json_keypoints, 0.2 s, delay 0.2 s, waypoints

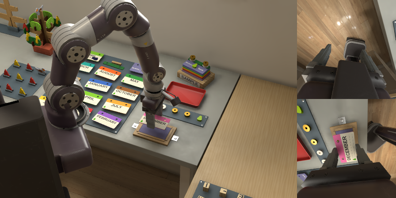R 82 -484 67, 0 0 -100, -71 71 0, 55. L 451 236 100, 0 0 -100, 0 -100 0, 94. Base. Camera -987 -96 1235, 69 -24 -69, -35 -94 -3
{"right": {"points": [81.4, -484.1, 186.7, 108.3, -510.6, 66.7, 55.2, -457.5, 66.6]}, "left": {"points": [450.9, 235.7, 220.3, 450.6, 178.8, 100.2, 450.6, 292.8, 100.3]}, "base": [0.0, 0.0, 0.000]}

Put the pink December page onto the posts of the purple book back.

{"right": {"points": [81.6, -483.4, 159.1, 106.8, -508.2, 39.1, 57.1, -458.6, 39.0]}, "left": {"points": [450.6, 235.9, 220.7, 450.5, 179.0, 100.6, 450.5, 293.0, 100.7]}, "base": [0.0, 0.1, 0.000]}
